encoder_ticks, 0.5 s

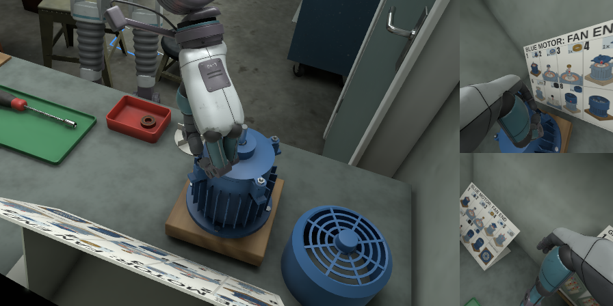R joints 84 37 -62 115 47 -97 64, 682 -69 364, 0 0 -100, 100 0 0, 119, tips 21 -14 152, 30 130 154, 6 130 155. L joints 106 55 -112 107 47 -72 99, 721 326 185, 0 -1 -100, -83 -56 0, 2, tips 24 -42 134, 27 -75 136, 9 -54 92. Torso joints 540. Base. Camera 1102 328 621, -68 6 -73, -4 99 12
3000,2472,1347,3361,2580,946,2776,119,21,-14,152,30,130,154,6,130,155,3257,2678,775,3265,2580,1228,3174,2,24,-42,134,27,-75,136,9,-54,92,540,0,0,2048

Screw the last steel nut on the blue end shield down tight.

3000,2471,1347,3362,2579,945,2777,119,21,-14,152,30,130,154,6,130,155,3199,2528,841,3120,2734,865,3629,2,24,-42,134,27,-75,136,9,-54,93,540,0,0,2048
